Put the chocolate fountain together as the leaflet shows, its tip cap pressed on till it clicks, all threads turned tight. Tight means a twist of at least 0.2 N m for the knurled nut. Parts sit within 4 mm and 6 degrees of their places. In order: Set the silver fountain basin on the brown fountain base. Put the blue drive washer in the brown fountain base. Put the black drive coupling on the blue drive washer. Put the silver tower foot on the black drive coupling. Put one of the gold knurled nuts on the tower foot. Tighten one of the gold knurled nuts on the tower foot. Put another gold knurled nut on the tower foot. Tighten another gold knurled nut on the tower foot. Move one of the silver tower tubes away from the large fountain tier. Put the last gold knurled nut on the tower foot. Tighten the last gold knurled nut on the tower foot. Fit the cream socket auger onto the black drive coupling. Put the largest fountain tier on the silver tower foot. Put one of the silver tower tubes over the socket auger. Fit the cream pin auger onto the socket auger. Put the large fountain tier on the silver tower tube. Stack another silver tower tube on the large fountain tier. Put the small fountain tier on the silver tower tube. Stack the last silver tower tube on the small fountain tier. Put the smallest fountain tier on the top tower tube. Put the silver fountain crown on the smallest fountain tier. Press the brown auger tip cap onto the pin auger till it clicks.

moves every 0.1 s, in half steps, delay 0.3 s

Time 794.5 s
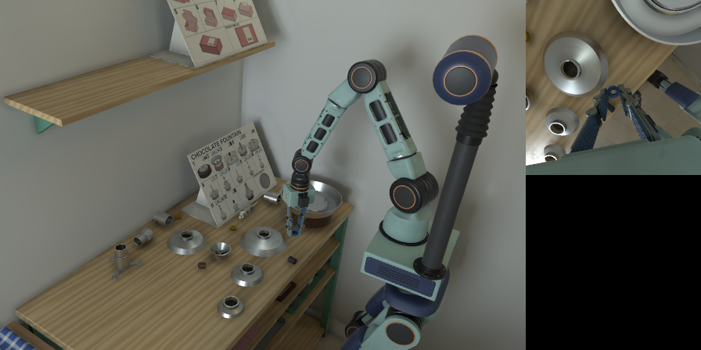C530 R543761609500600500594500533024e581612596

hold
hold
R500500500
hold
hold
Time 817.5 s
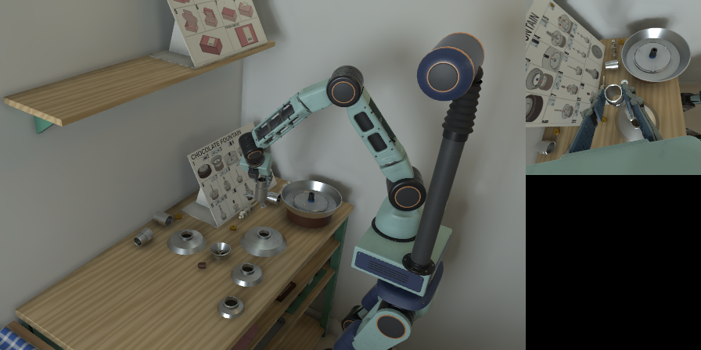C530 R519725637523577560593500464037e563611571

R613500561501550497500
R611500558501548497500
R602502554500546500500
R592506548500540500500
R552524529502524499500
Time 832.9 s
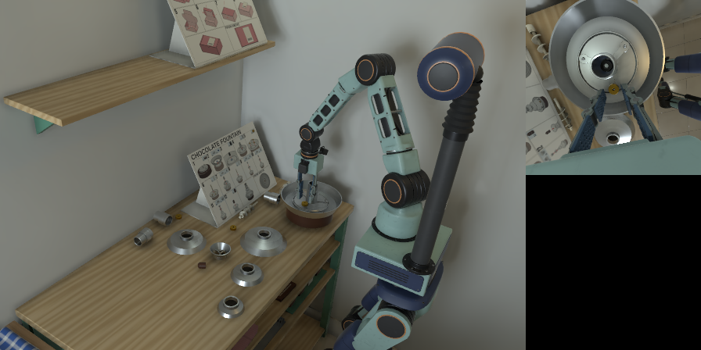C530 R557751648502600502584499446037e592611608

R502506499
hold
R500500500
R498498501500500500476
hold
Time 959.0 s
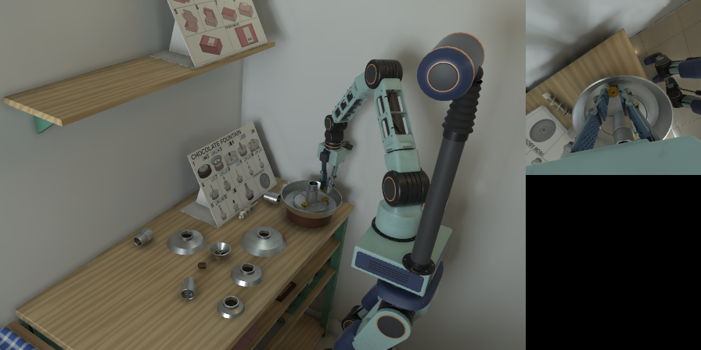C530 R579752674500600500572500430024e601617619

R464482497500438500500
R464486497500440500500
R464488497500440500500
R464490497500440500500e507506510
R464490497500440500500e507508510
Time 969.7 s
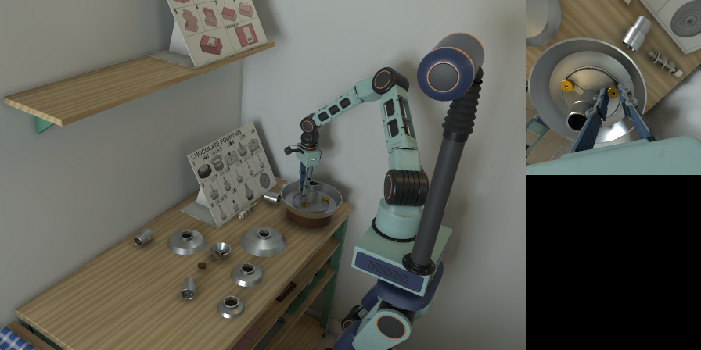C530 R558756673501600499485501599024e610629632

R500500500502620499500
R500500500502618499500e464488481
R500500500502618499500
R500500500502616499500
R499500498502618499500
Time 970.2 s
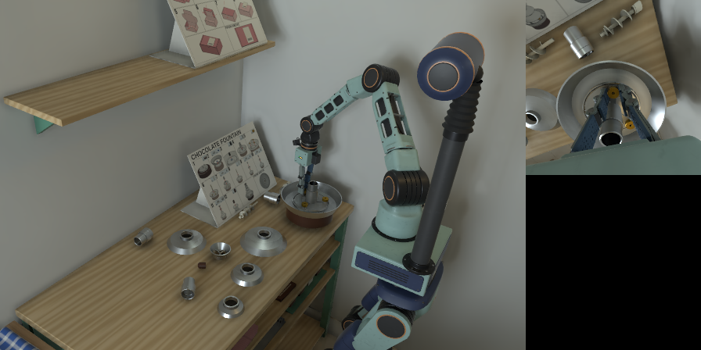C530 R558756673500600499576500565024e601625627

R499500498502620499500
R499500498502616499500
R499500498502618499500e465498482
R500500500500618500500
R500500500500618500500
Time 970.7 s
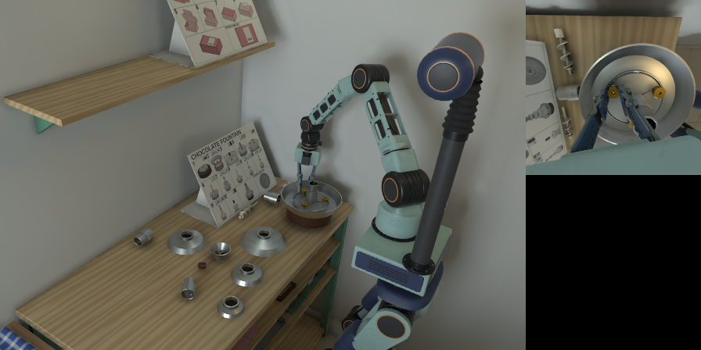C530 R558756673500600500587500451024e589622621

R497500499500616500500
R497500499502618499500
R498500501502618499500
R498500501500612500500
R498500501500574500500
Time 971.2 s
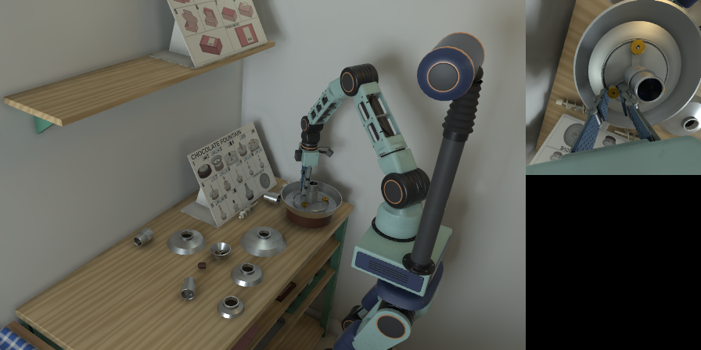C530 R558756672501600500494500400024e579623616

R498500501502538499500
hold
R498500501500502500500
hold
hold
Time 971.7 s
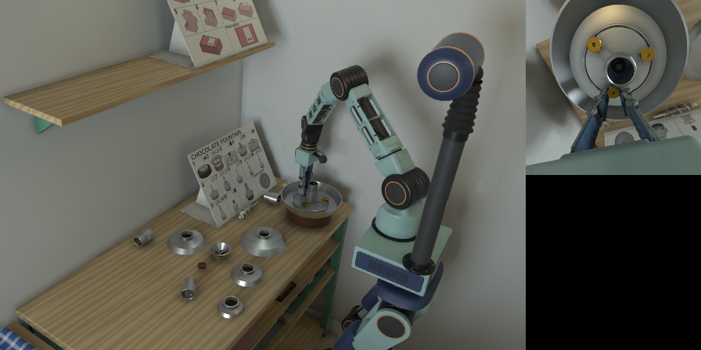C530 R558756672501600499438500421024e573624613

R498500501500498500510
R498500501500498500509
hold
hold
R502496499500474500500e516492505
R500486500500432500500
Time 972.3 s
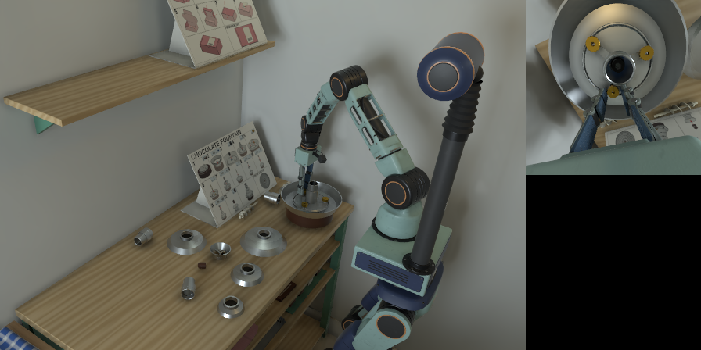C530 R557756673501600499438500421033e573624613

R499482503500400500500
R497484506500390500500
R496490509500390500500
R496494509499388498500
R497498506499390498500e537502523
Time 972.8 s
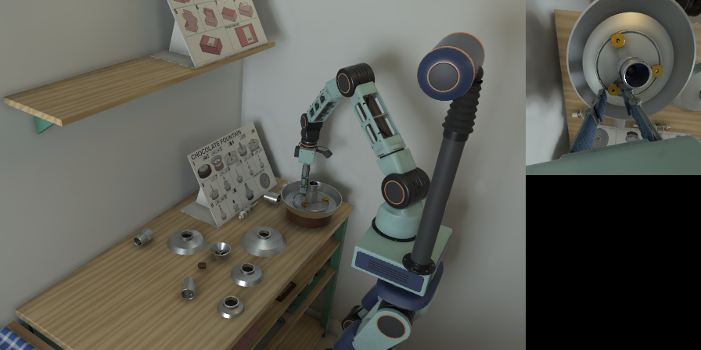C530 R557753673501600500499500400033e580621615

R497500504500388500500
R501500502498388501500
R500500500497390499500
R500500500499390498500
R501500497500388500500
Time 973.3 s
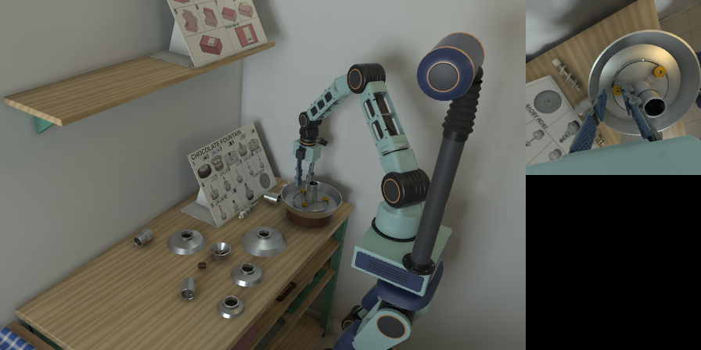C530 R557752675501600500581499441033e588621619

R502502499498388501500
R500502500498388501500e539510522
R500502500499388498500
R500500500499390498500
R500500500500390500500
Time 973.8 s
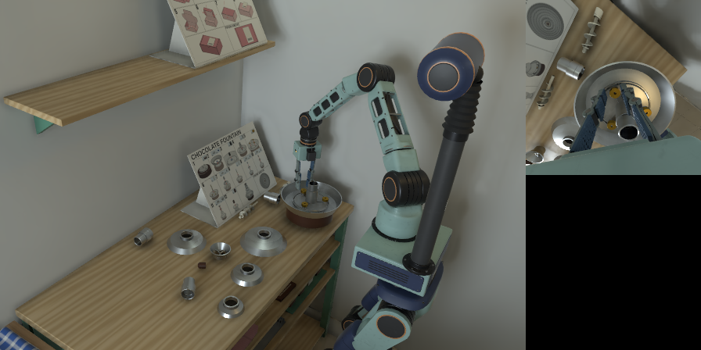C530 R557753675501600500587500550033e598623625

R500500500498390501500e541516521
R502500499497390499500
R501500502500392500500
R499502498500388500500
R499500498500388500500
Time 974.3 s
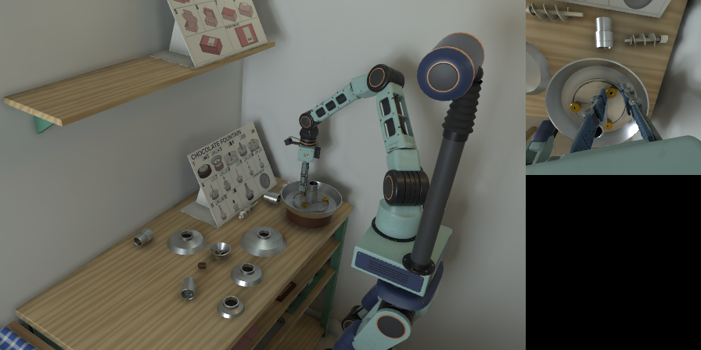C530 R557752675501600500500500600033e608627630

R501500497499392498500e536524519
R504500495499392498500
R505504493498390501500
R506510490498388501500
R505516493500388500500
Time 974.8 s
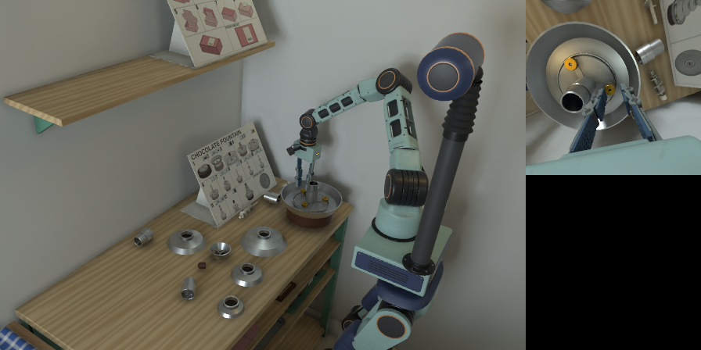C530 R557752674501600500419501558033e615631634

R503520496499390498500
R499516498499416498500e519532517
R498508501500458500500e514518508
hold
hold
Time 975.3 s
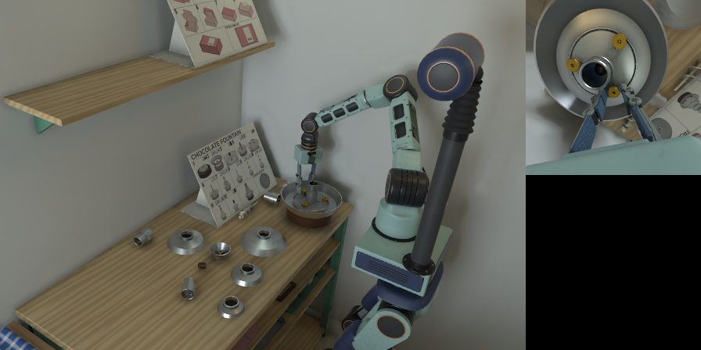C530 R558756672501600500411501455033e624640639

hold
R500500500498500501479
hold
hold
hold
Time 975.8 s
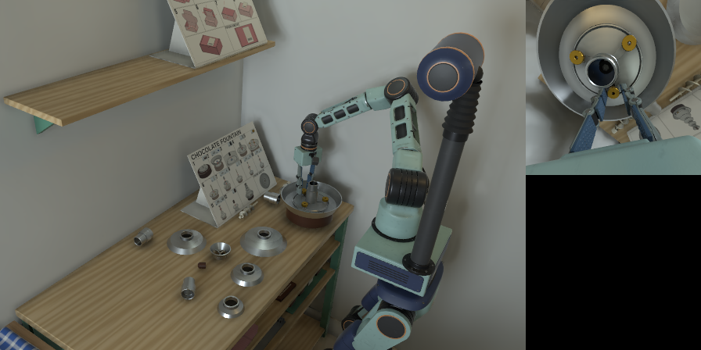C530 R558756673501600500413501451032e624641639

hold
hold
R500500500502528499500
R500500500502574499500
R500500500500606500500
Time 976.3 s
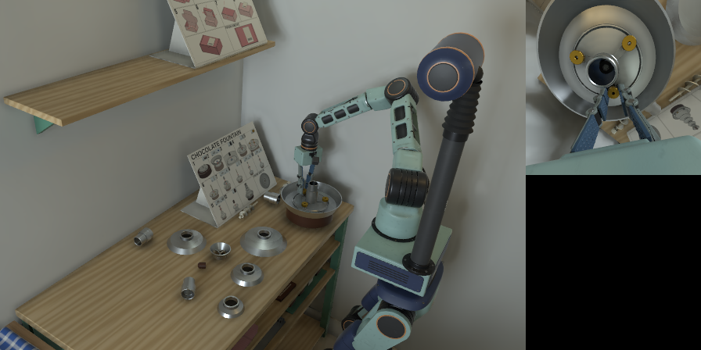C530 R558756673501600500413500451024e625641639

R500500500500618500500
R500500500502620499500e469474485
R500500500502618499500
R502500499502618499500
R502500499502618499500
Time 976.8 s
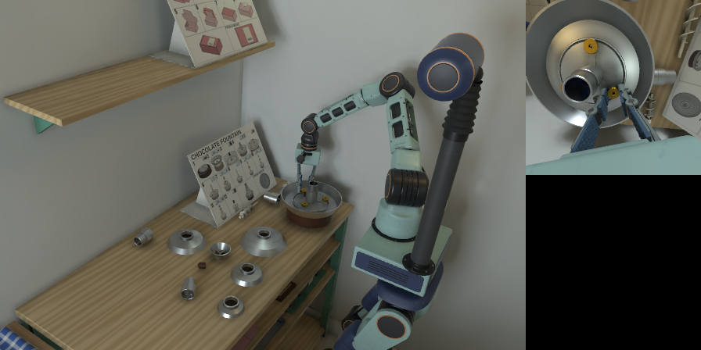C530 R558756673500600499404501530024e619635636

R502500499502618499500
R502500499502618499500
R502500499502618499500e468482483
R502500499502618499500
R502500499502616499500
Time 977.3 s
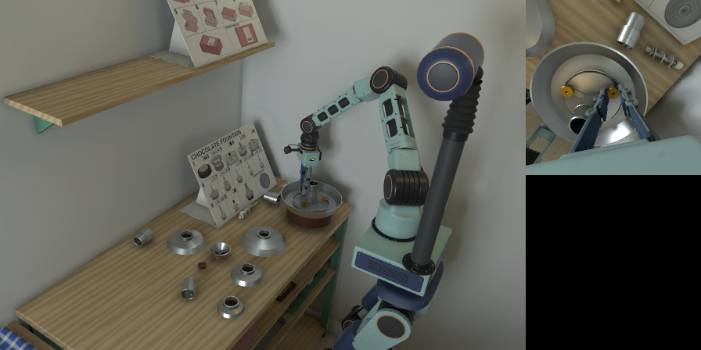C530 R557756673501600499485501599024e610629632

R502500499502616499500
R502500499502616499500
R502500499502618499500
R502500499502618499500
R499500498500616500500e466494480
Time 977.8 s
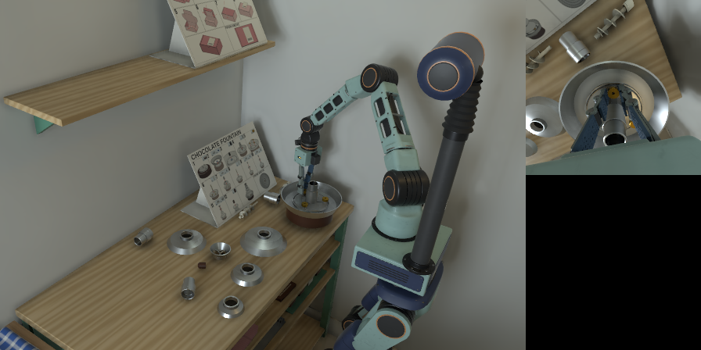C530 R558756673500600500588500547024e598624626

R499500498500618500500
R499498498500618500500
R499498498500616500500
R499498498502618499500e464500481
R499498498502620499500
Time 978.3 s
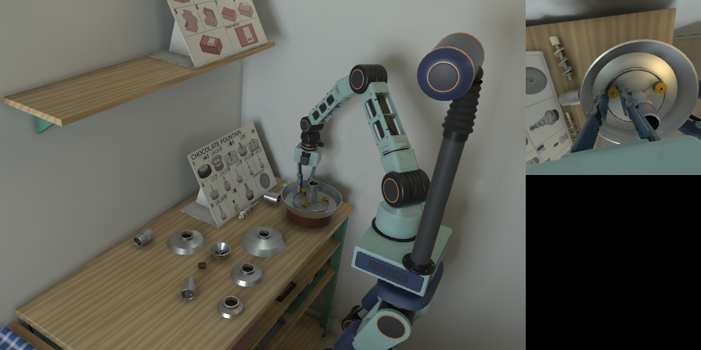C530 R558757673500600500581499441024e588623620

R500498500500618500500
R498498501501618502500
R498498501502616499500
R498498501502596499500
R498498501502556499500
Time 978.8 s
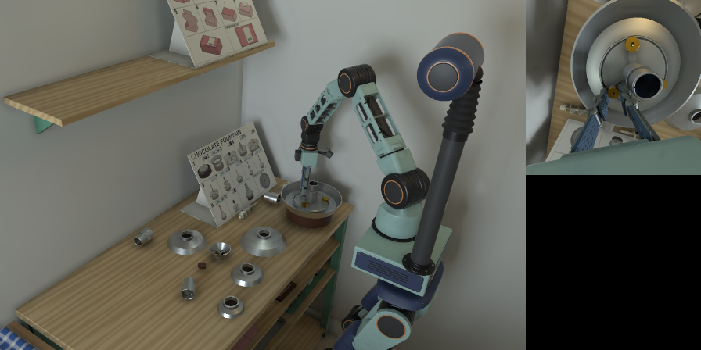C530 R558757672500600499483499401024e578623615

R498498501502524499500
hold
hold
R498498501502500499510
R498498501502500499509
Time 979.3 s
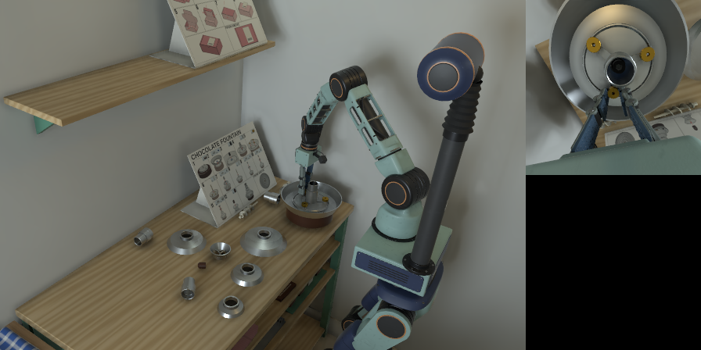C530 R558757672501600499438500421024e573624613

hold
R502502499500498500500
R502500499500490500500
R500492500500452500500
R500484500500412500500e535484510
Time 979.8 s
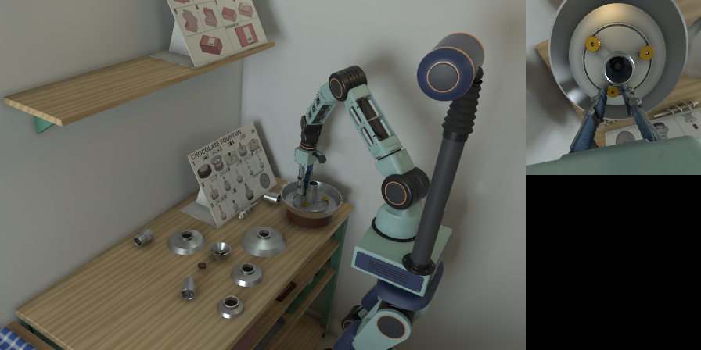C530 R558756672501600500438500421033e573624612

R500482504500394500500e541486516
R498486508499390498500e537492518
R494492510499390498500
R496498509500388500500
R498500505498388501500
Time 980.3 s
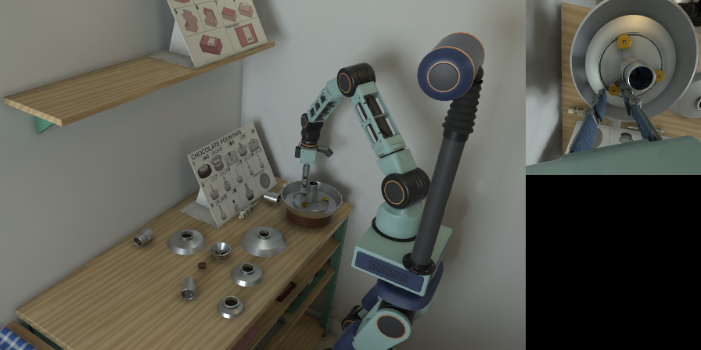C530 R557753673501600500510500400033e581621615

R498500501498390501500
R500500500500390500500
R502500499499388498500
R500500500499390498500e537506521
R500500500500392500500
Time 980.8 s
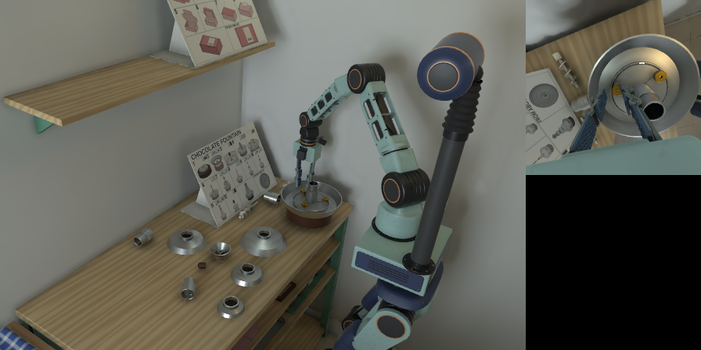C530 R557753674501600500592499460033e589622620

R502502499498392501500
R499502498497390499500
R498500501499390498500
R500500500500390500500
R502500499498390501500
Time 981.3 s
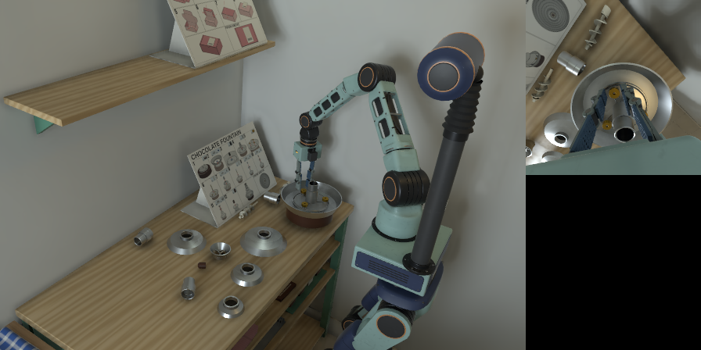C530 R557753674501600500580499559033e599623625

R502502499500390500500e539518522
R500500500500390500500
R500500500499390498500
R499500503499390498500
R499502498498392501500
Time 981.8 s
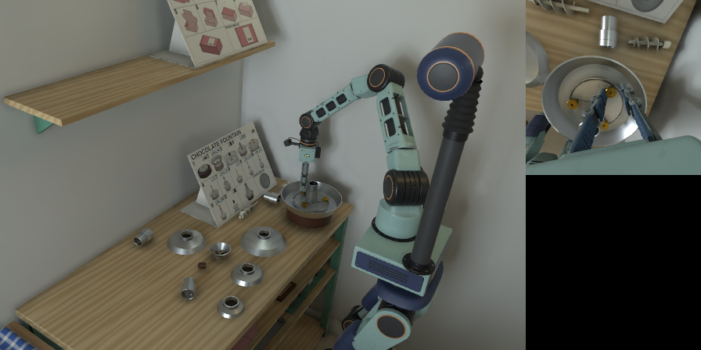C530 R557753674501600500499500600033e606626629

R503500496498390501500
R505502493500388500500e536522517
R506506490500388500500e536524517
R506512490499390498500e532528517
R503518494499388498500
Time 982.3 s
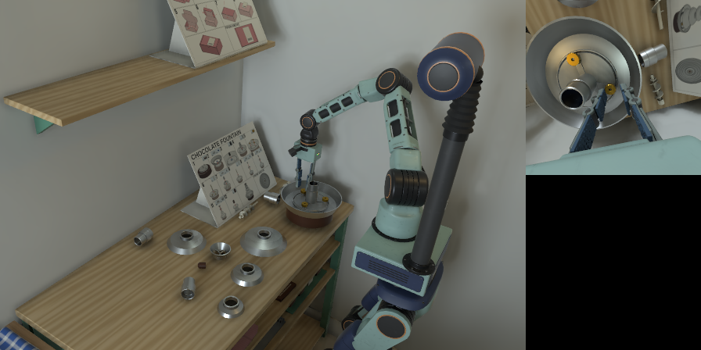C530 R557753674501600500413501549033e615631634

R499518498498398501500
R500512500498434501500
hold
hold
hold
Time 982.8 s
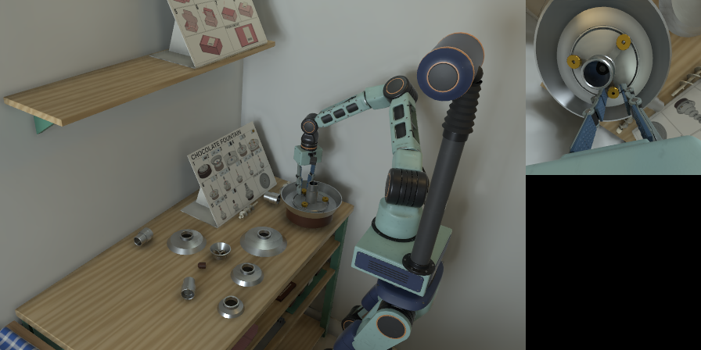C530 R558756672501600500411501455033e623639638

R500500500500500500479
hold
hold
hold
hold
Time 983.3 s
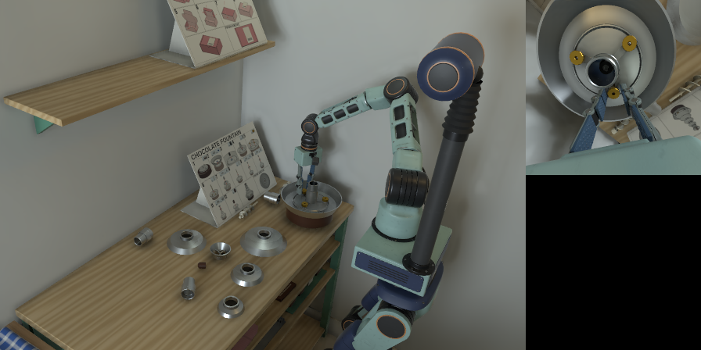C530 R558756672501600500413501451024e624640639

hold
R500500500500528500500
R500500500500574500500
R500500500502608499500e474474487
R500500500502618499500
